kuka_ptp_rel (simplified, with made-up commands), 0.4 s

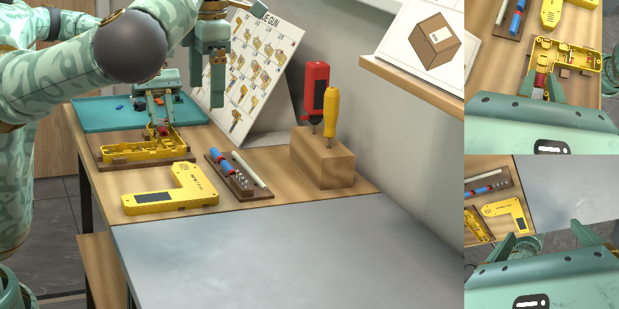R joints 146 57 -100 115 -106 128 -167, 441 -262 261, 0 1 -100, 0 -100 -1, 110. L joints 84 67 -75 117 -88 69 -69, 471 180 58, 0 -67 -74, -100 0 0, 27. Torso joints 179. Base. Camera 95 -1418 616, 30 88 -36, 95 -32 2

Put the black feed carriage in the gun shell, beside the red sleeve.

R: PTP_REL {A1 -0.05, A2 -0.05, A3 -0.03, A4 -0.08, A5 -0.01, A6 -0.03, A7 -0.04}
L: PTP_REL {A1 6.27, A2 7.87, A3 0.25, A4 2.49, A5 -9.64, A6 11.51, A7 6.33}
L: GRIP(35.6)
